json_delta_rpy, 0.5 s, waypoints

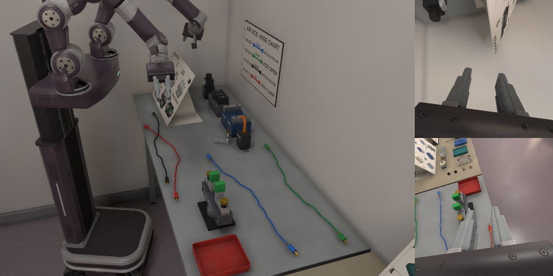R 419 -284 385, 21 -77 -61, -97 -25 -2, 26. L 434 406 384, -27 73 -62, -95 -10 29, 41. Base. Camera 632 -1367 897, -5 85 -53, 100 6 2

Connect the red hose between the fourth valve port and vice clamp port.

{"right": {"position": {"x": 12.6, "y": -15.8, "z": -13.0}, "rotation": {"roll": -0.8, "pitch": -0.2, "yaw": -0.2}, "grip": 0.31}, "left": {"position": {"x": 17.9, "y": -52.5, "z": -9.6}, "rotation": {"roll": 14.8, "pitch": -4.0, "yaw": -39.1}, "grip": 0.40}}
